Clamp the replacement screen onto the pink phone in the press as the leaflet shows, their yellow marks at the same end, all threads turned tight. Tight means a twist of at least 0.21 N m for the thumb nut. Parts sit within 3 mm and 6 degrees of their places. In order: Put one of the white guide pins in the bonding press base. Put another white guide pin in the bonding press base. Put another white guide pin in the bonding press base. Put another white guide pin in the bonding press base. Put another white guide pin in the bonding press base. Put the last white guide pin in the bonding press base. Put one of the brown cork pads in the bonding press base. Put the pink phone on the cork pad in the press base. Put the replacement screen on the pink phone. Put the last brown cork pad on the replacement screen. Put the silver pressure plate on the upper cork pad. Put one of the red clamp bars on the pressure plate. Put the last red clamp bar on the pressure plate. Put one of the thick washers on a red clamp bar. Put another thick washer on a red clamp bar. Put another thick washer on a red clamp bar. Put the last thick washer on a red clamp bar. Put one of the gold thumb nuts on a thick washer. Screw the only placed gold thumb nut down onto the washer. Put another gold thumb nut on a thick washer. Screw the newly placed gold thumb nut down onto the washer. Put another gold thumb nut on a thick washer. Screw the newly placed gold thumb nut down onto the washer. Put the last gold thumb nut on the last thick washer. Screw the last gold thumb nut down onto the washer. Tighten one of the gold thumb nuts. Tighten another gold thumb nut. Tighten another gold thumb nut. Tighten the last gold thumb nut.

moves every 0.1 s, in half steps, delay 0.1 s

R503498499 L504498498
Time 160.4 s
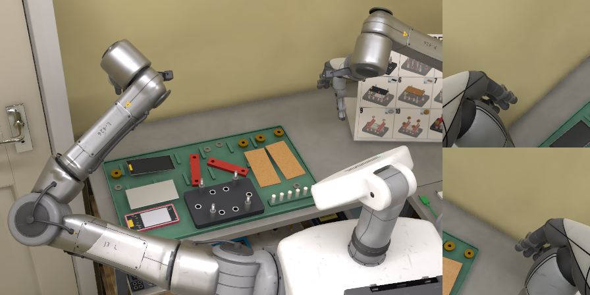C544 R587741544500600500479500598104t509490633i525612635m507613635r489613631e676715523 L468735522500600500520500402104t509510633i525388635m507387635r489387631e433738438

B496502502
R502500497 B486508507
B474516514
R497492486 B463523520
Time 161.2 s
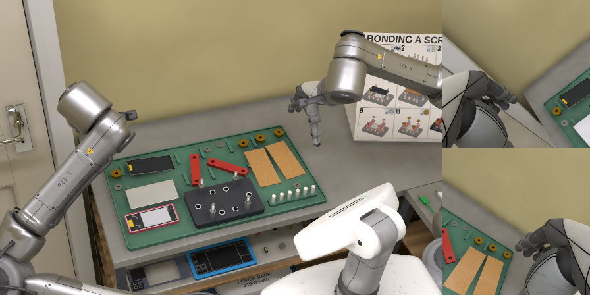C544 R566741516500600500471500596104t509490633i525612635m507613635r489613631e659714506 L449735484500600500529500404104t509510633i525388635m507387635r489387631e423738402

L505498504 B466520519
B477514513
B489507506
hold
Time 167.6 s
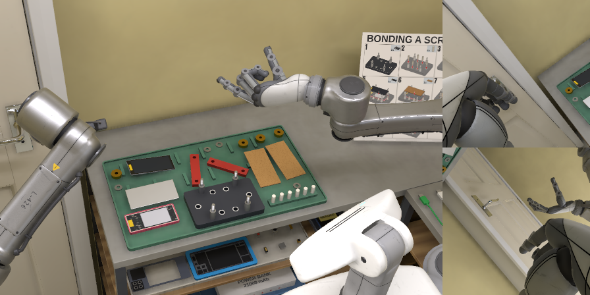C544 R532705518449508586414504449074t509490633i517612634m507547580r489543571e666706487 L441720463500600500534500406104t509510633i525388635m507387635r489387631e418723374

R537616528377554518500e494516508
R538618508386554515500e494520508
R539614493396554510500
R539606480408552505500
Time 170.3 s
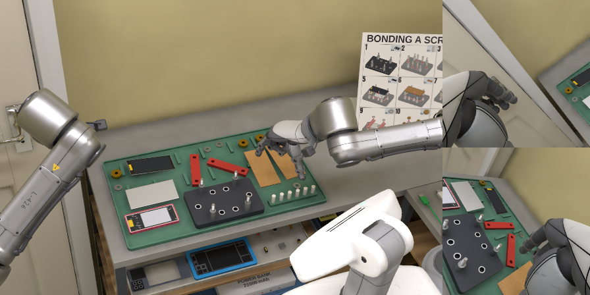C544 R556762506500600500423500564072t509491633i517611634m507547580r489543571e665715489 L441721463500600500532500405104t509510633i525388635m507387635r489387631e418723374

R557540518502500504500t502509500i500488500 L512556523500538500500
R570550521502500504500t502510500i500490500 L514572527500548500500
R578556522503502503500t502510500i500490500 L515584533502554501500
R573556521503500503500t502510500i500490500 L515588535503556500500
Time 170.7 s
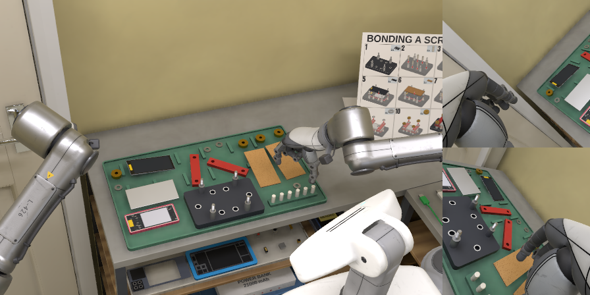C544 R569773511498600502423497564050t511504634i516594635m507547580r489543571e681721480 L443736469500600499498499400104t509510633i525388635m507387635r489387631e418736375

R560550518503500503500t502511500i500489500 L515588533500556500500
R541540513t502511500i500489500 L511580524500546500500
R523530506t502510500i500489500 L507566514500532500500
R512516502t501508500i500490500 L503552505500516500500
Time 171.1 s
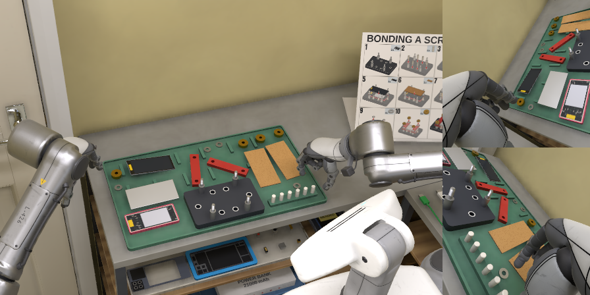C544 R580783515496600503423495564030t513518634i516580635m507547580r489543571e688724475 L446754476500600500462500408104t509510633i525388635m507387635r489387631e420747378

Rt501507501i500495500 L502536501
Rt501507501i500496500 L501518498
Rt500501500i500495499 L501502498502500501500
Rt501515496i502481495m500500498r500500498
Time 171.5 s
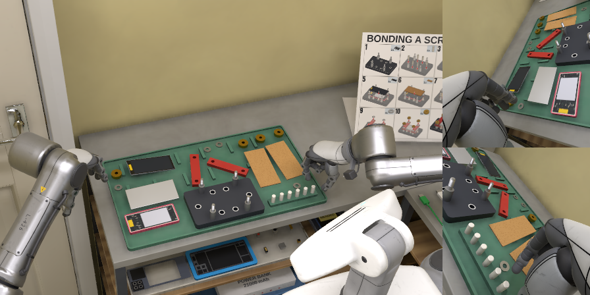C544 R581784515497600503424495564017t515527635i517572635m507547580r489543571e688724474 L446761477500600500458500409104t509510633i525388635m507387635r489387631e420750377

Rt501503500i500499500m500501500r499500500
Rt500507499i500497500m500501500r500500499
Rt499496501i498509502m500500501r500500501
Ri499505501
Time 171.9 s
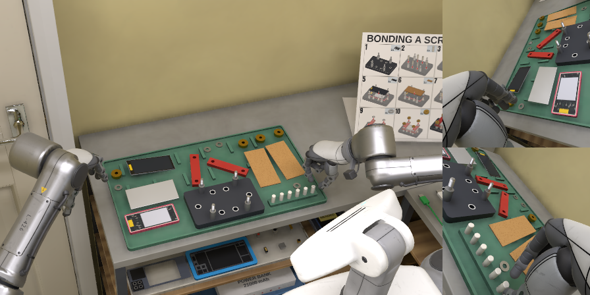C544 R581784515497600503424495564007t516534633i517565634m507548580r489543571e688724474 L446761477500600500457500410104t509510633i525388635m507387635r489387631e420749377

hold
Rt500499501
hold
Ri500501500
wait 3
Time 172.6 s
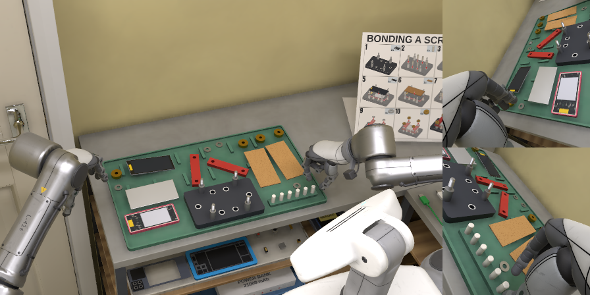C544 R581784515497600503424495564012t515530635i516570635m507547580r489543571e688724474 L446761477500600500457500409104t509510633i525388635m507387635r489387631e420749377

hold
L501498496
hold
L503498497
L503498497
hold
R501502498
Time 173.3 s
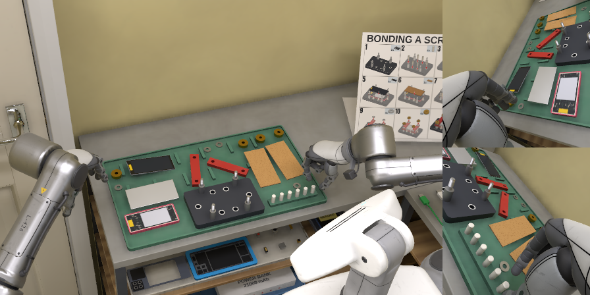C544 R581784515497600503424495564012t515530635i516570635m507547580r489543571e688724474 L446761476500600500457500409104t509510633i525388635m507387635r489387631e420749377

R500510497500500503500e499504502
R500520497t501503500i500499500
R501522498t501506500i500496500
R501518498t501506500
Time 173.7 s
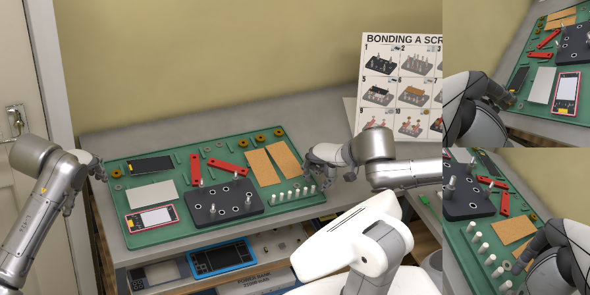C544 R581788515495600503424494564010t515532635i517569635m507547580r489543571e688726475 L446761476500600500457500409104t509510633i525388635m507387635r489387631e420749377

R500510497t501505500i500496500
Rt501505500i501496500
Rt501505500i501495500
R501498498t501505500i501495500
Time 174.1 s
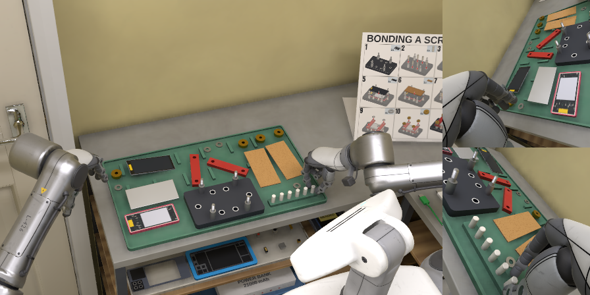C544 R581790515495600503424494564001t517539635i517564635m507547580r489543571e688727475 L446761476500600500457500409104t509510633i525388635m507387635r489387631e420749377

Rt500502499i500499499
Rt501507498i501494498m500500499r500500499
Rt501512496i501489496m500500496r500500497
R501496498t501514495i502486495
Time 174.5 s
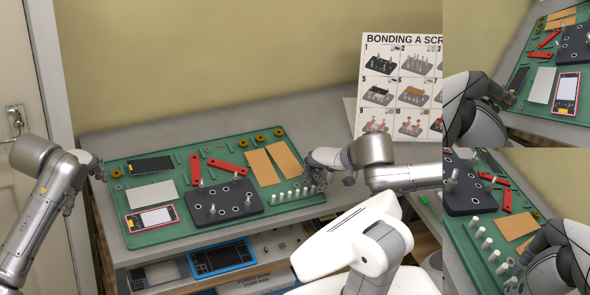C544 R581790515495600503424494564000t517541635i517563635m507547579r489543571e688727475 L446761476500600500457500409104t509510633i525388635m507387635r489387631e420749377

R501482498t501514495m500500497r500500497
R497466497t501514495i502486495m500500497r500500497
R481452495500506500500t501514495m500500497r500500497
R459446493500514500500t501514495m500500497r500500497
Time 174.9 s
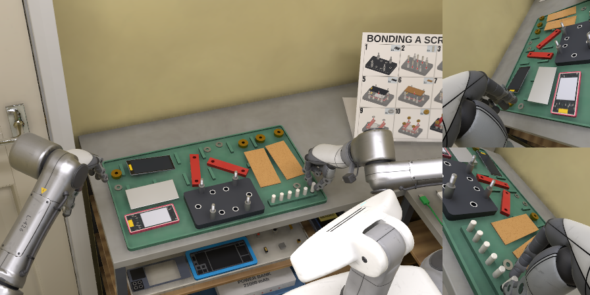C544 R581786515495600503424494564000t517541634i517562635m507547575r489543567e688725475 L446761476500600500457500409104t509510633i525388635m507387635r489387631e420749377

R423464486500528500500t501514495m500500497r500501497
R393484482500540500500t501514495m500500497r500501497e382536584
R377494482501546498500t501514495m500500497r500501497e351536587 Le504508508
R380498482501546498500t501514495m500500497r500501498e338532574
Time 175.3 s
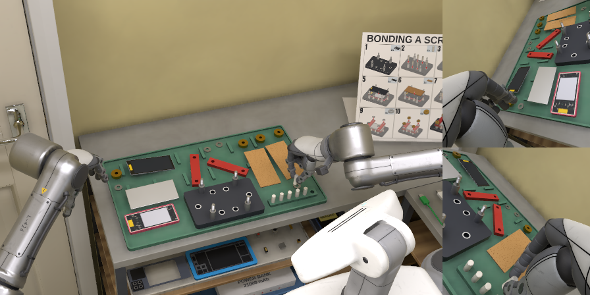C544 R562778513496600504441495581000t517542634i517562635m507548571r489544563e665729490 L446761476499600500458500409104t509510633i525388635m507387635r489387631e420750377

R397506480501540498500t501514495m500501497e350530553
R420512484502530501500t501514495r500502499e381522532
R452524489502518501500t501514495e423524515
R479526494t501514495
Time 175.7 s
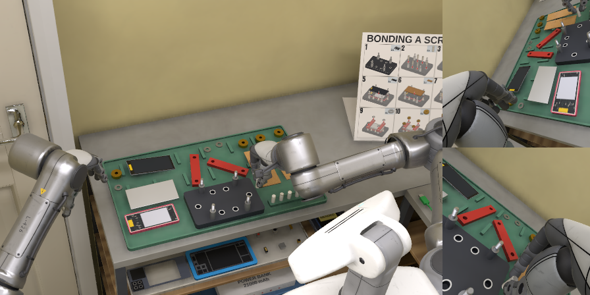C544 R541781509498600505465495593000t517542634i517562635m507549568r489546561e640734498 L446761476500600500457500409104t509510633i525388635m507387635r489387631e420750378

R497520497t501514495
Rt500514495
Rt500514495
R501498498t500514495
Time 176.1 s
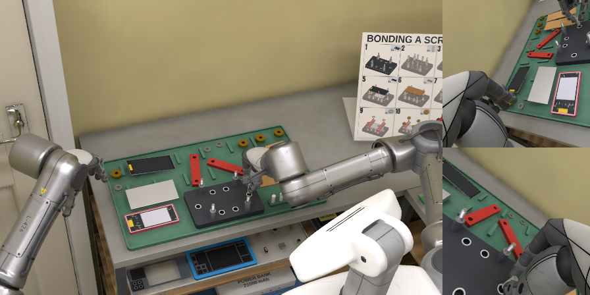C544 R540784509498600505466495594000t517542634i517562635m507549568r489547560e639737498 L446761476500600500457500409104t509510633i525388635m507387635r489387631e421750377

Rt500514495
R503502497t500514495
R503504497t500514495
R503504497t500514495
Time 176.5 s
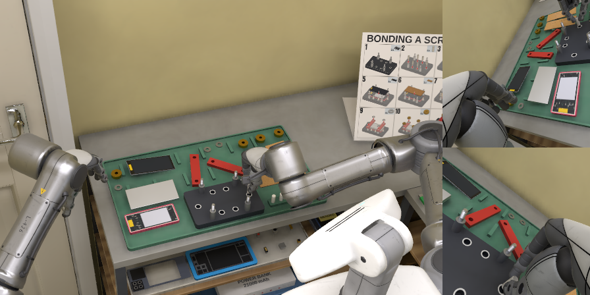C544 R540785509498600505466494594000t517542634i517562635m507549568r489547560e638737498 L446761476500600500458500409104t509510633i525388635m507387635r489387631e420750377

R501504498t500514495
R501506498t500514495
R501508498t500513495
R504508498t500513495
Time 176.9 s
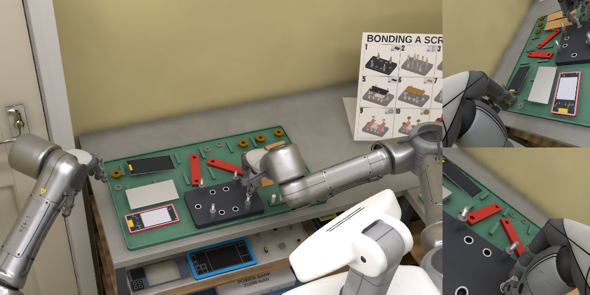C544 R540786509498600505466494594000t517542634i517562635m507549568r489547560e638738498 L446761476500600500457500409104t509510633i525388635m507387635r489387631e420750377

R504508498t500514495
R501506498t500514495
R501504498t500514495
Rt500514495
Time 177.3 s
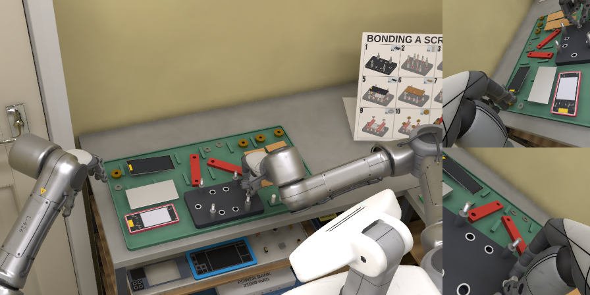C544 R540788509498600505466494594000t517541634i517562635m507549568r489547560e638739498 L446761476500600500457500409104t509510633i525388635m507387635r489387631e420750377

Rt500514495
Rt500514495
Rt500514495
Rt500514495
Rt500514495 Li499500500m500507500r500502500
Rt500514495 Li496500500m499528494r499521500
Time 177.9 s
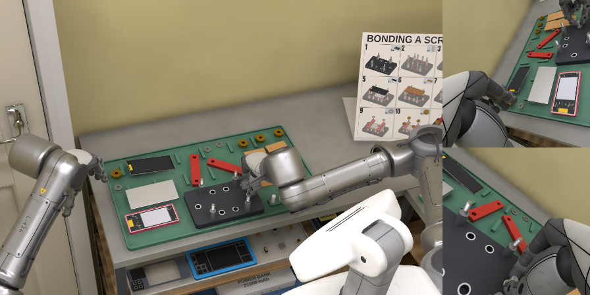C544 R540788509498600505466494594000t517541634i517562635m507549568r489547560e638739498 L446761476500600500457500409104t509510633i525388635m507388635r489387631e420750377

Rt500514495 Li493500500m499553474r499555485
Rt500514495 Li493500500m500553451r500562458
Rt500514495 Lr501541445
Rt500513495 Lm501509479r502513460
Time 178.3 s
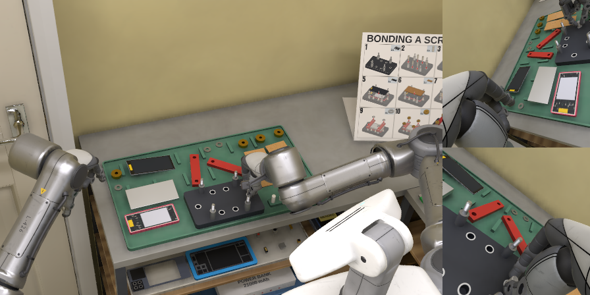C544 R540788509498600505466494594000t517541634i517562635m507549568r489547560e638739498 L446761476500600500457500409078t509510633i518388635m505443607r488444613e420750377

Rt499513495 Lm501502492
Rt499514495 Lm501501494r501500494
Rt499514496
Rt499511496i502489496 Lt501497501i500506502m500500498
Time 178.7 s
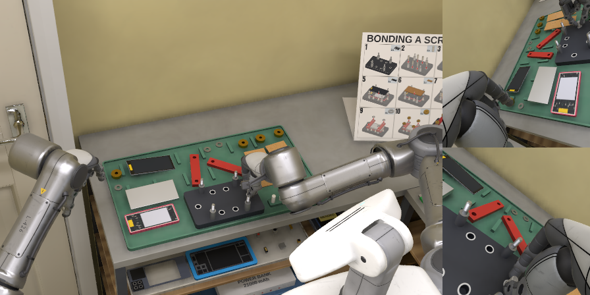C544 R540788509498600505466494594000t517541634i517562635m507549568r489547560e638739498 L446761476500600500457500409074t509510633i516388634m507453582r490457573e420750377

Rt500504499i501496499 Lt501493501i500510502
R501500498500502500500t500500499i500501500 Lt502490501i500512501
Rt500499500 Lt502490500i500511500
R503498500 Lt502491499i500509497
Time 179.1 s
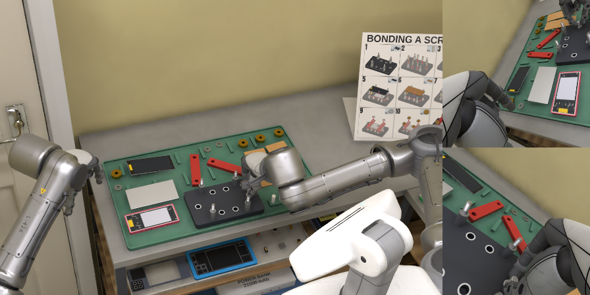C544 R540788509498600505466495594000t517540634i517563635m507549568r489547560e638739498 L446761476500600500457500409061t510503634i517398636m507453580r490457571e420750377

R504496498t500499500i500501500 Lt502491497i500509494
R504494498t500498500i500503500 Lt502491494i500504496
R507482498t499494500i499506500m500500502r500499503 Lt501495496i499504495
R511470496500498500500t499498500i499501500m500497505r500499505 Lt501496497i500501500
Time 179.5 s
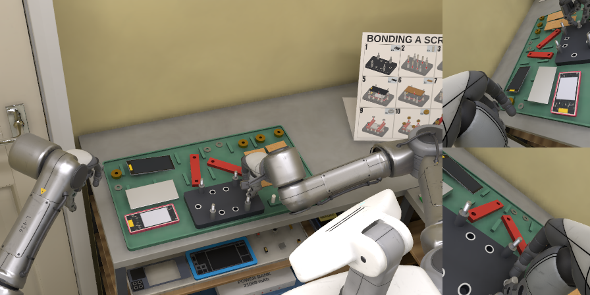C544 R540788509498600505467495594003t516538634i517566635m507549568r489547560e639739498 L446761476500600500457500409041t513488630i517410631m507453580r490457571e420750377

R526468493500478500500t499496500i499503500m500500506r500499506 Lt500492500i500509498m500500499r500500499
R543474491500456500500t499496500i499503500m500498505r500499506 Lt500500499i500501499m499500500r499500500
R554486490500442500500i500503500m499500507r500498505 L504496498500500500500t500498500i500502500m499500500
R556496489500438500500i500501500r500498504e603474466 Lt500490498i501508499m500500498r500499498
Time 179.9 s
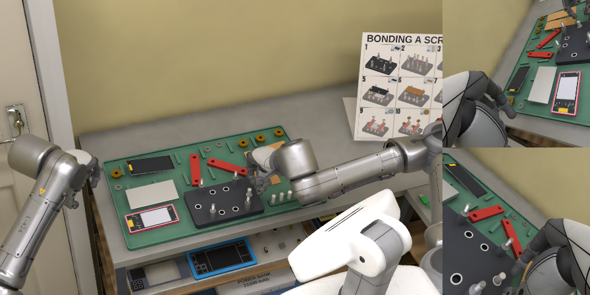C544 R545782508497600505452495588009t516533634i516570635m507547574r489545567e648735496 L446761476500600500457500409033t513484629i516417629m507453580r489457571e421750377

R547510490499452502500t500499500m500501504e583480468 Lt500501499i500498499m501500500r500500501
R533518494499470502500e549496478 Lt499500499i500500499r500500501
R518514497 Lt499506499i499493500
R507502498500496500500
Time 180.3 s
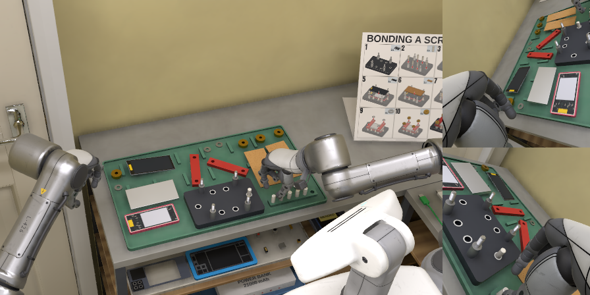C544 R555784506496600504424495565012t515531634i516571636m507547580r489543571e666732490 L446761476500600500457500409032t514483627i516416628m507453580r489457571e420750377

Li500497500
Lt500501500
R501500498
R503510500
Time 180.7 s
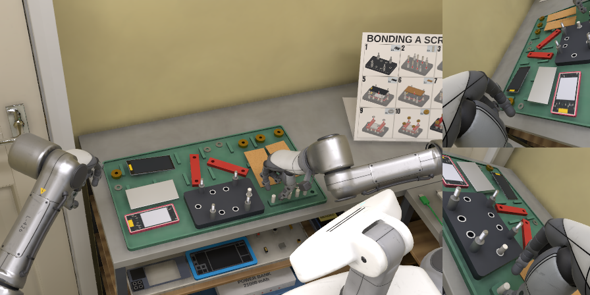C544 R555784506496600504423495564012t515531634i516571635m507547580r489543571e666732489 L446761476500600500457500409036t513485627i516413628m507453580r489456571e420750378

R503522500499500502500t500502500i500498500
R503524500t501505500i500495500
R501518498t501505500i500495500
R501510498t501505500i501494500
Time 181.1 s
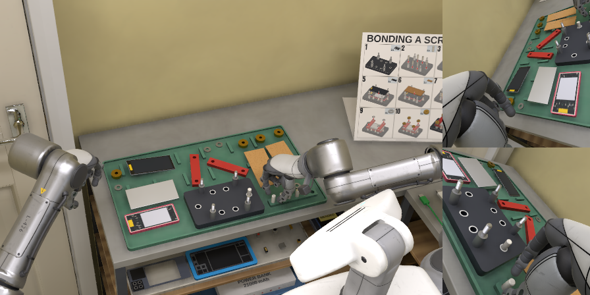C544 R555789506495600503423495564006t516535634i516567636m507547580r489543571e667735489 L446761476500600500457500409036t513486627i516413628m507453580r489456571e420750378

Rt501504500i501494500
Rt501504500i501494500
Rt501504500i501494500
Rt500502499i500497499
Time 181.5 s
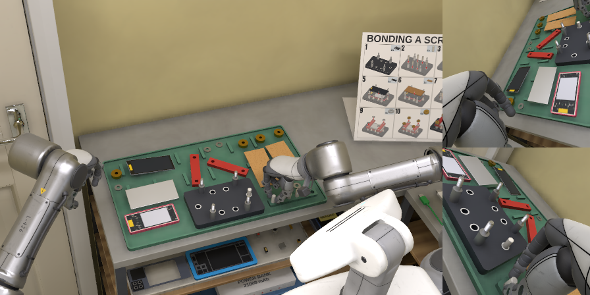C544 R555790506495600503423495564000t516538635i517562636m507547580r489543571e666735489 L446761476500600500457500409036t513486627i516413628m507453580r489456571e421750377

Rt501507498i501492497m500500499r500500498
Rt501513495i502487494m500500496r500500497
R501498498t501514495i502487495r500500497
R501486498t501515495i502487495m500500497r500500497
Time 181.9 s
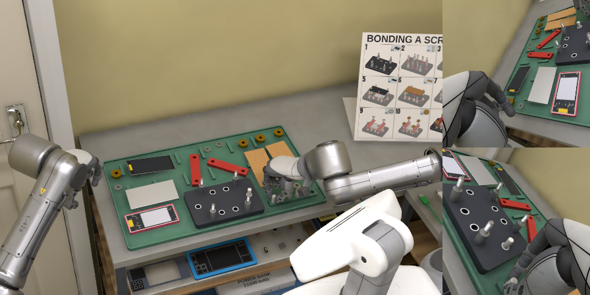C544 R555790506496600503423495564000t517539634i517560635m507547577r489543568e666735489 L446761476500600500457500409036t513486627i516413628m507453580r489456571e421750377

R501472498t501514495m500500497r500500497
R501454498t501514495m500500497r500500497
R497438497t501514495m500500497r500501497
R472434493500510500500t501514496i502486495m500500497r500501497
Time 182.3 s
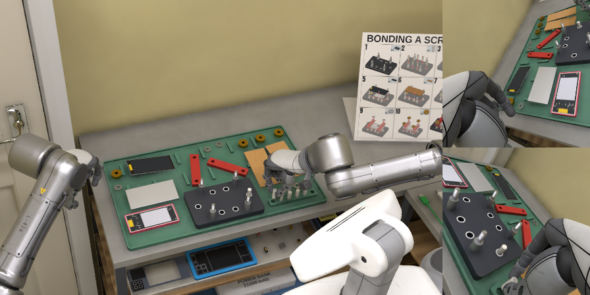C544 R555781506495600503423494564000t517540634i517560635m507547573r489544564e666729489 L446761476500600500457500409036t513486627i516413628m507453580r489456571e420750377

R442442489500520500500t501514496m500500497r500501497e425472534
R412464485500528500500t501514496m500500497e386486544
R393486479501536498500t501514495m500500497r500501498
R384498477501538498500t501514495m500501498
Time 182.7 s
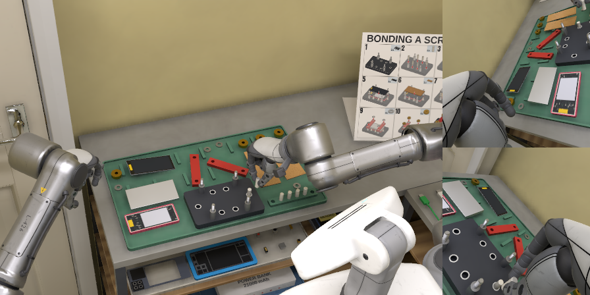C544 R540773503496600503435495576000t517540634i517561635m507548570r489545562e652726495 L446761476500600500458500409036t513486627i516413628m507453580r489456571e421749377

R384498477500538500500t501514495m500501498r500502499e337508519
R394504478500536500500t501513495e347502507 L504496498
R404512478503532500500t501513495
R432530485502522501500t501513496
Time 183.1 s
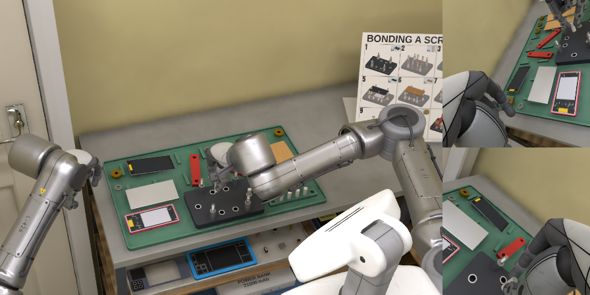C544 R516773499498600504459496591000t517540634i517561635m507549568r489547560e618727499 L446761476500600500457500409036t513486627i516413628m507453580r489456571e421750378

R464548491502510501500t501514496
R487548497502504501500t501514496
R498536499t501514495
R501518498t501514495
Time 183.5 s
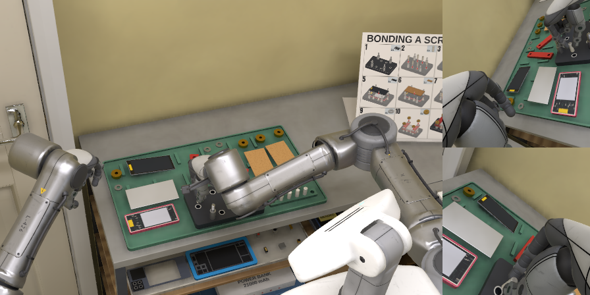C544 R508782498498600504466495594000t517540634i517560635m507549568r489547560e604733497 L446761476500600500457500409036t513486627i516413628m507453580r489456571e421750378

R503506497t501514495
Rt501514495
Rt501514495
Rt501514495
Rt501514495
R503500500t501514495
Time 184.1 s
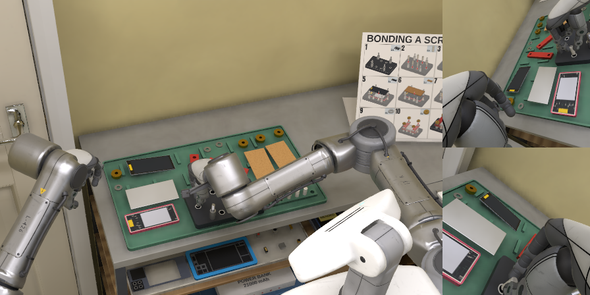C544 R508784497498600505466495594000t517540634i517560635m507549568r489547560e604735497 L446761476500600500457500409036t513486627i516413628m507453580r489456571e421750378

R503502500t501514495
R503502500t501514495
R503504500t500514495
R501504498t500514495
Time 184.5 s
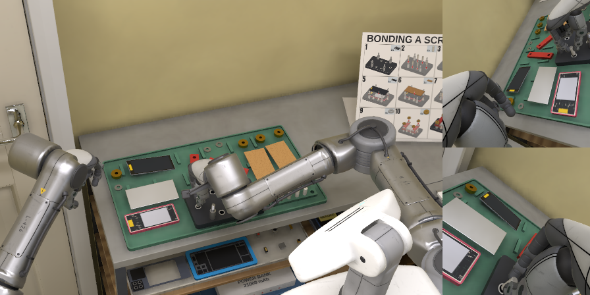C544 R508785498498600505466495594000t517540634i517560635m507549568r489547560e604735497 L446761476500600500457500409036t513486627i516413628m507453580r489456571e421750378

R501506498t500514495
R503506500t500514495
R503508500t500514495
R503508500t500514495
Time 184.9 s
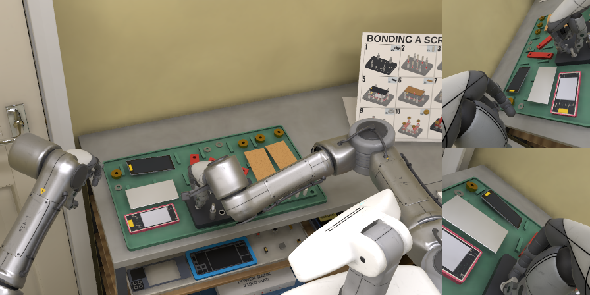C544 R508787498498600505466495594000t517540634i517560635m507549568r489547560e604736497 L446761476500600500457500409036t513486627i516413628m507453580r489456571e421750378

R503506497t500514495
R503502497t500514495
Rt500514495
Rt500514496
Rt500514496
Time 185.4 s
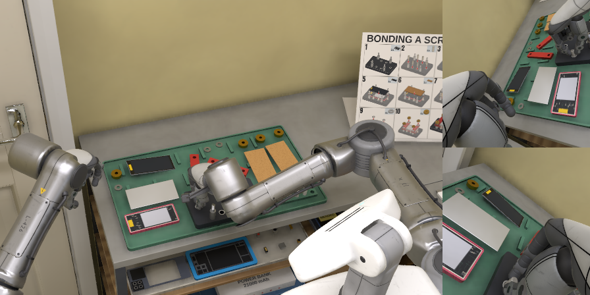C544 R508788498498600505466495594000t517540634i517560635m507549568r489547560e604737497 L446761476500600500457500409036t513486627i516413628m507453580r489456571e421750378

Rt500514495
Rt500508497i501492497 Lt500499499i500501499
R503498500500502500500t500501500i500499500
Rt500499500i500501500
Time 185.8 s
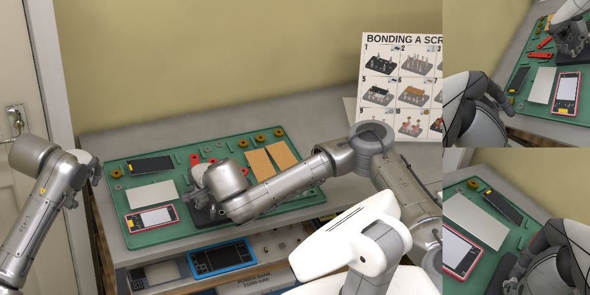C544 R508788498498600505466495594000t517539634i517561636m507549568r489547560e604737497 L446761476500600500457500409035t513485626i516414628m507453580r489456571e421750378

hold
Rt500499500i500501500
R501496498
R501488498t499496499i499504499e497490500
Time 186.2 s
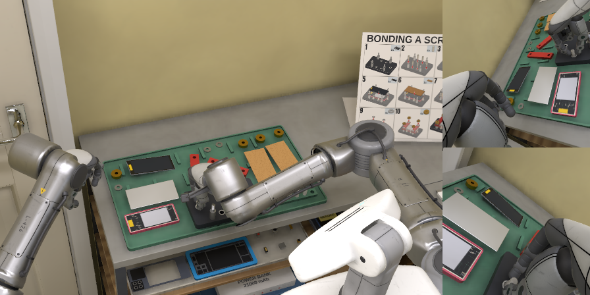C544 R508788498498600505467495594002t516537635i517563636m507549567r489547560e604737497 L446761476500600500457500409035t514485626i516414627m507453580r489456571e421750378

R503476497t499495499i499506499m500499505r500498505e499480502
R507458498t500499500i500502500
R512440502t500498500i500503500m500497505r500499506
R533438507500492500500t500497500i500503500m499499506r500499506
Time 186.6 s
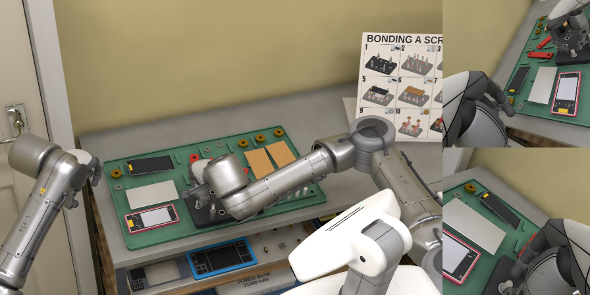C544 R509781498498600505467495594007t516534634i517567635m507547572r489545565e605732498 L446761476500600500457500409035t514485626i516414627m507453580r489456571e421750378

R569454513500478500500
R600474523500470500500m500501505r500499503e629480510
R618490527500466500500e651488502
R622498525500464500500e661494487
